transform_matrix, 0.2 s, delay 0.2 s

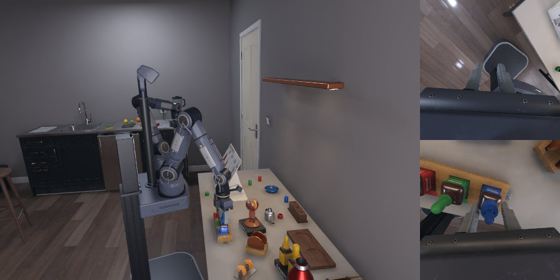R 245 -471 105, 0 0 -100, 8 -100 0, 39. L 240 410 329, 1 0 -100, 50 -87 0, 25. Base. Camera -182 -1501 808, 33 91 -26, 94 -35 -4
right matrix: 0.997 0.076 0.001 0.245 0.076 -0.997 -0.001 -0.471 0.001 0.001 -1.000 0.105; gripper: 0.039
left matrix: 0.868 0.497 0.006 0.240 0.497 -0.868 -0.002 0.410 0.004 0.005 -1.000 0.329; gripper: 0.025
base: 0.000 0.000 0.000

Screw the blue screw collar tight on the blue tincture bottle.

right matrix: 0.968 0.251 0.000 0.245 0.251 -0.968 -0.001 -0.471 0.000 0.001 -1.000 0.106
left matrix: 0.868 0.497 0.006 0.240 0.497 -0.868 -0.001 0.410 0.004 0.004 -1.000 0.329
